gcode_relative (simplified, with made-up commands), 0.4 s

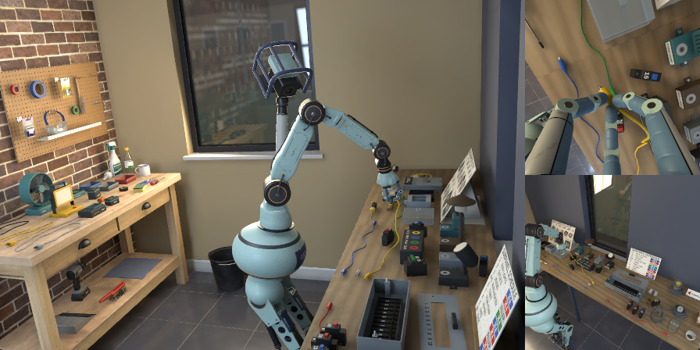R 451 208 161, 15 17 -97, 63 -77 -4, 8, tips 0 -17 147, 9 3 143, -9 3 143. Base. Camera 695 -1974 908, -35 90 -26, 94 34 -10

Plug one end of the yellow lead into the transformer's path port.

G91 G1 X29.4 Y-39.8 Z13.5 A-17.1 B-10.6 C9.7 S0.0
